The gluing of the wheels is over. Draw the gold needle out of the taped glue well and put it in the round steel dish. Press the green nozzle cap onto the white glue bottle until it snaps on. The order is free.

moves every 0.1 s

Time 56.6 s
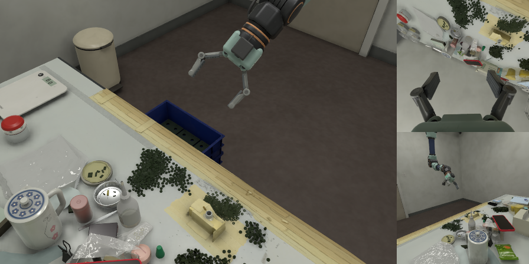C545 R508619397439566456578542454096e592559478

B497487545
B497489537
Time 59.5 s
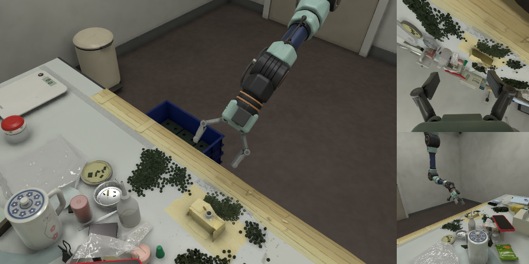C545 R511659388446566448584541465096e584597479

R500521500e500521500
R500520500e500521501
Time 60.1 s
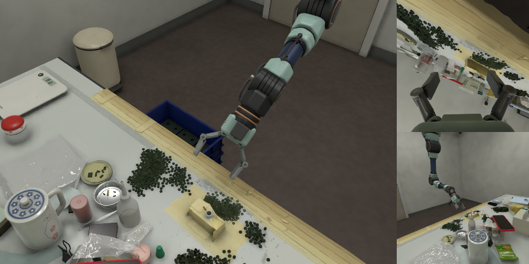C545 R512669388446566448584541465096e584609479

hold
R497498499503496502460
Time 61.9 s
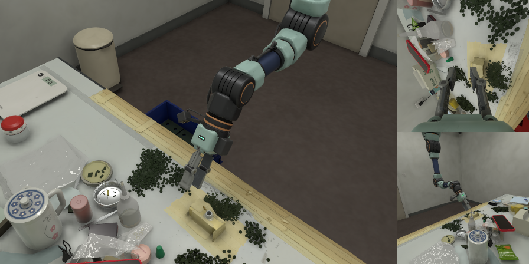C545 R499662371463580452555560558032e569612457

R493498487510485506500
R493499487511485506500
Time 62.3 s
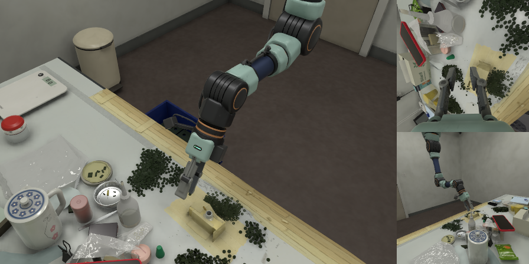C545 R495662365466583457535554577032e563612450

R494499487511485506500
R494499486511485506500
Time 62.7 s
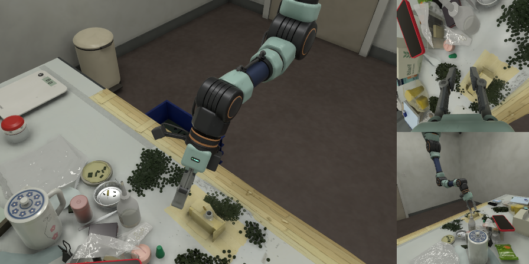C545 R493661360467587463512543589032e558610442

R493500487510485506500
R493501486510484506500
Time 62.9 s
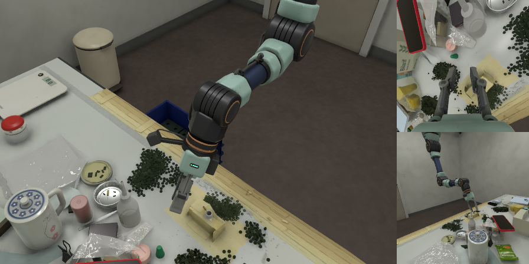C545 R491661357467588465501537593032e556609439

R493501486511485506500
R494502487511485506500
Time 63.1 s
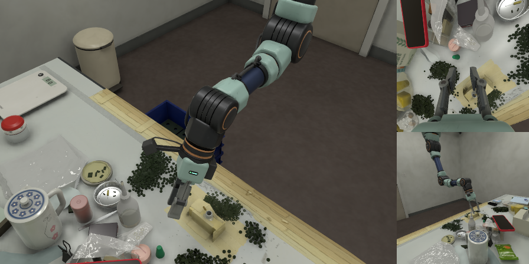C545 R490662354467589468489530595032e553607435

R494502487511485506500
R494503487510485506500
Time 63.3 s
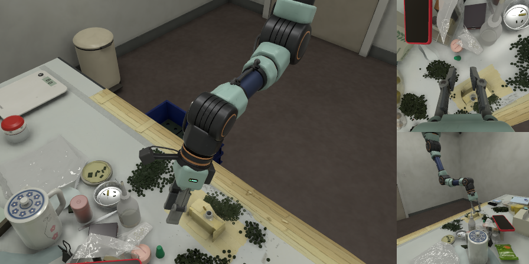C545 R489662352466590472477521595032e551606431

R494504486510485506500
R495506486510486506500
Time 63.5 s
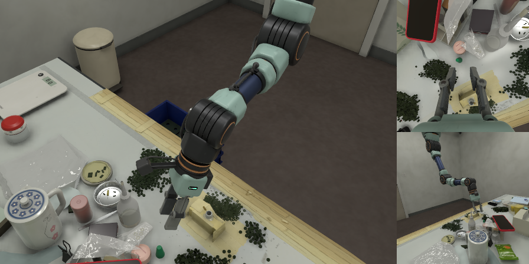C545 R487663349465590475466513593032e549604427

R496508486509487505500
R497510487507489504500
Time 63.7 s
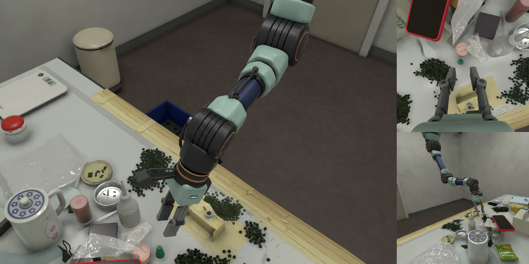C545 R486665346464590477457505590032e548602423

R498511490505493503500
R500510493
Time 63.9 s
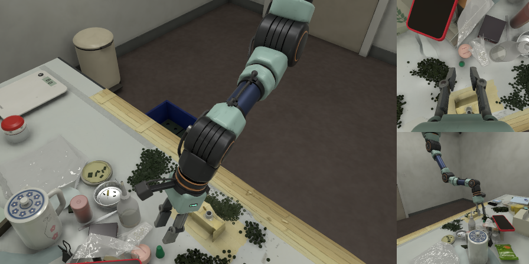C545 R486667343463590479452501588032e546600420

R500507495501499501500
hold
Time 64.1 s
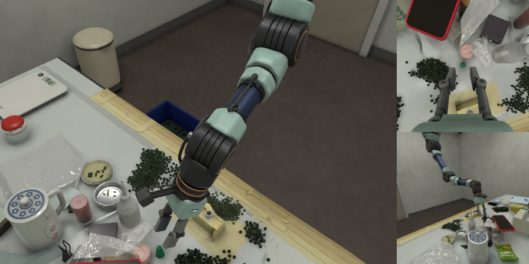C545 R486669342463590479451500587032e546599418

hold
hold
hold
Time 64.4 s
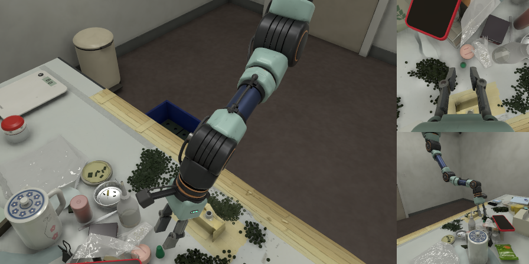C545 R486669342462590479451500587032e546599418

hold
R499508499
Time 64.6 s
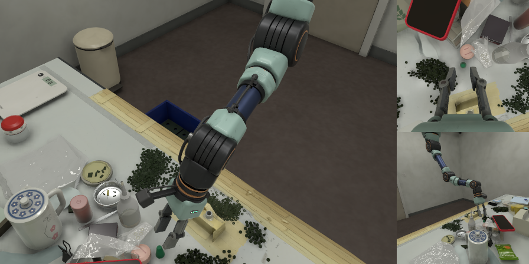C545 R486669342462590479451500587032e546599418

R497516499
R495521498
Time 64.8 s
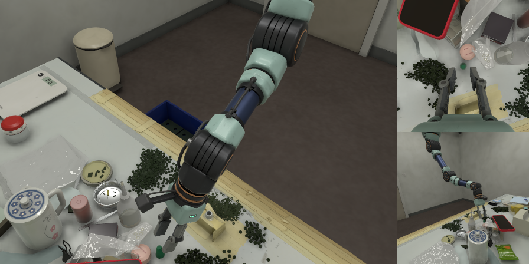C545 R485673342462590480451500587032e545598417

R494523498
R495519497
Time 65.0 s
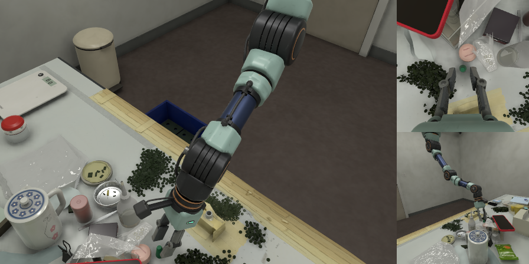C545 R484678341462590480451500587032e543595414

R497514498
R499508499
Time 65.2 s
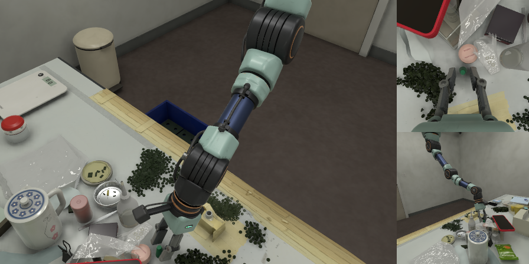C545 R483681341462590479451500587032e541592411

R500505500
hold
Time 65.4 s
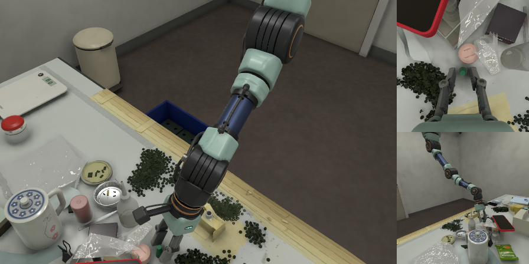C545 R483681341462590479451500587032e540591410

hold
hold
R500500500500500500469
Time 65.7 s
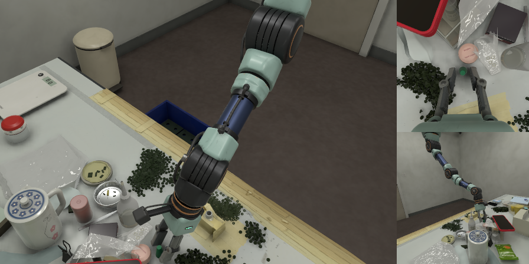C545 R483681341462590479451500587032e540591410

hold
hold
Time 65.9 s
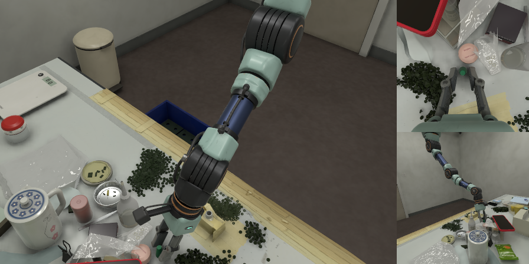C545 R483681341462590479451500587021e540591410

hold
hold
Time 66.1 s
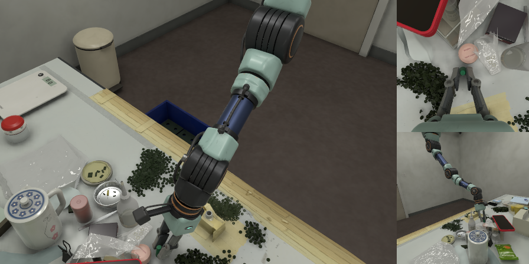C545 R483681341462590479451500587015e540591410

hold
hold
hold
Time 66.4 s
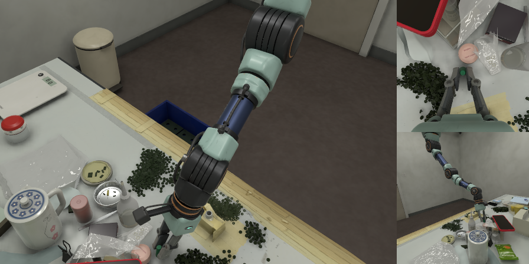C545 R483681341462590479451500587015e540591410

R499489501
R498476502500499500500
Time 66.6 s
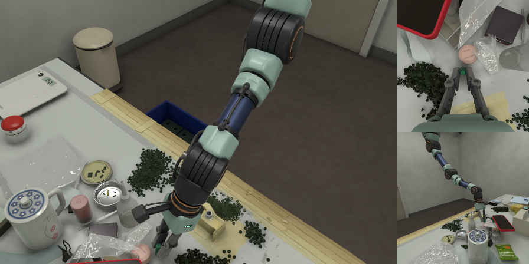C545 R483678341462590479451500587015e541593411

R496463506
R492454508500498500500
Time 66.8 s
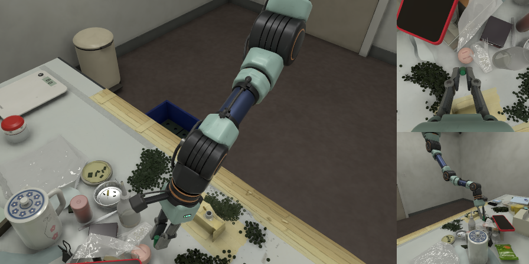C545 R482670342463590478450500587015e543597416

R488450512500498500500
R484449516500497500500
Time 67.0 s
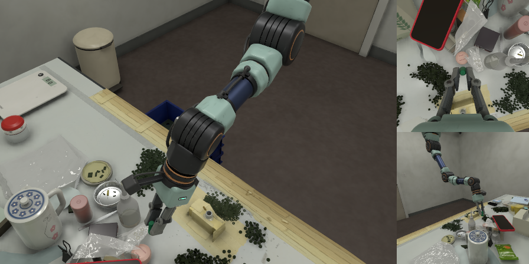C545 R479659345463590477448500586015e544599420

R481451520500497500500
R478456524
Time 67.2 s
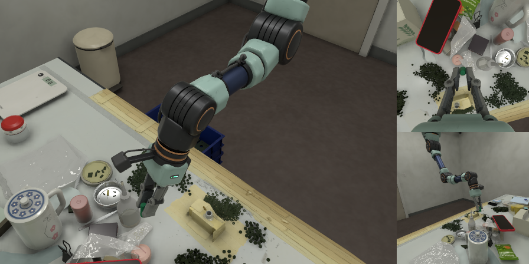C545 R476650350464590476446501584015e544601423

R475464527501498500500
R474473528501498500500
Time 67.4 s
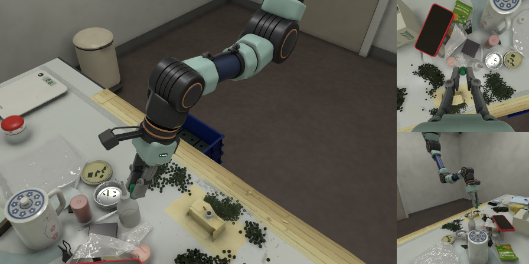C545 R470643355464590476445500584015e542601425

R478486524
R482494519500499500500
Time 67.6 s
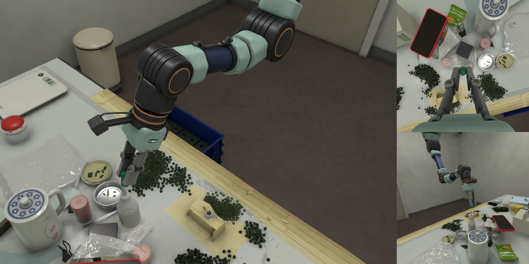C545 R466640360464590476445500583015e540601427

R488500512
R493502507
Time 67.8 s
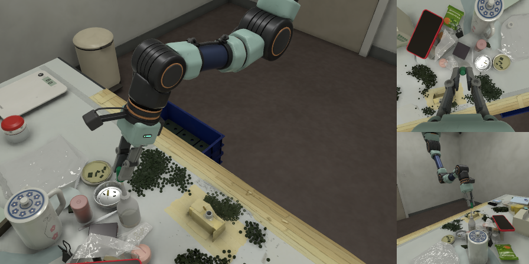C545 R464640362465590476444500583015e539601428

R498502503
hold
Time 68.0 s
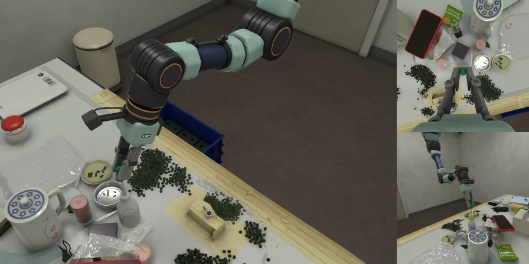C545 R464641362465590476444500583015e539601429

hold
hold
R500504500
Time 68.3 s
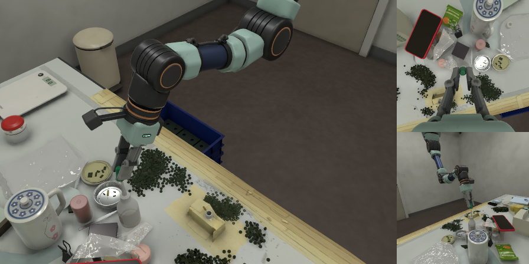C545 R464641362464590476444500583015e539601429

R500509500
R500513500
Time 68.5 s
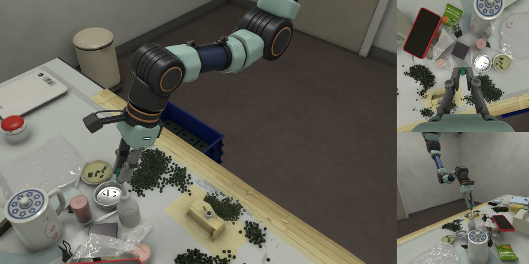C545 R464643362465590476444500583015e539601429

R500515500
R500517500
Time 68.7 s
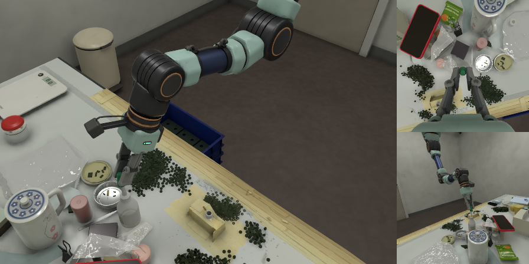C545 R464646362465590476444500583015e539601429

R500517500
R500514500
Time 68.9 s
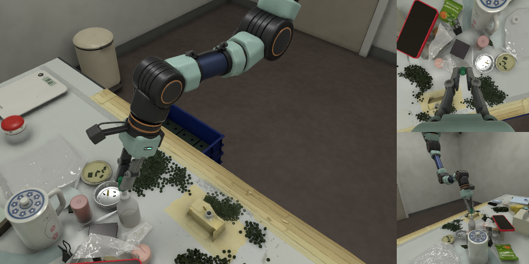C545 R464650362465590476444500583015e539602429

R500510500
R501508501
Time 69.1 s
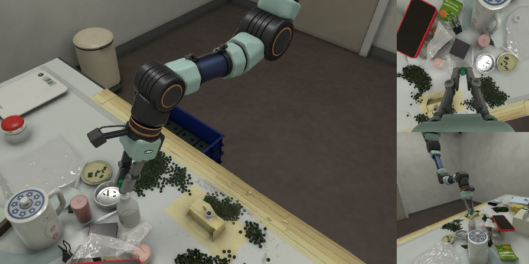C545 R463651362464590476444500583015e540602429

R501506501
R502507501
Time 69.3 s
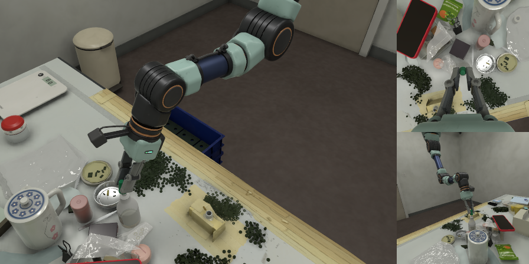C545 R464652362464590475444500583015e540602430

hold
hold
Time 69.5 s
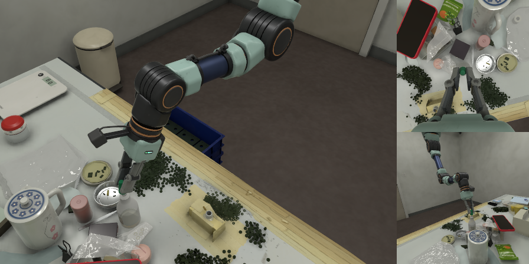C545 R464652362464590475444500583015e540602430

hold
R501504501
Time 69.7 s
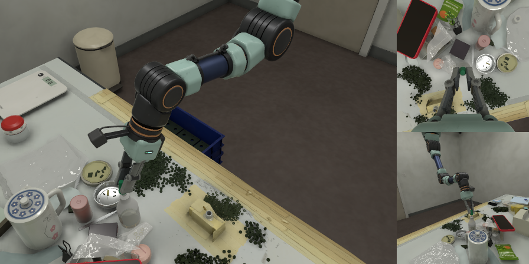C545 R464652362464590475444500583015e540602430

R501502501
R500499500
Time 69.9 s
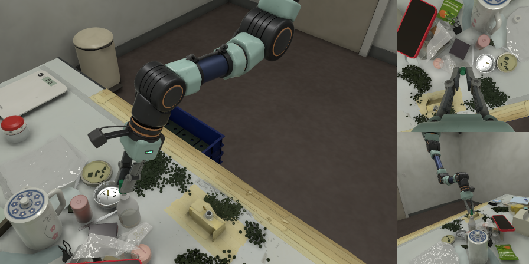C545 R464652362464590476444500583015e540602430

R500497500
R500496500
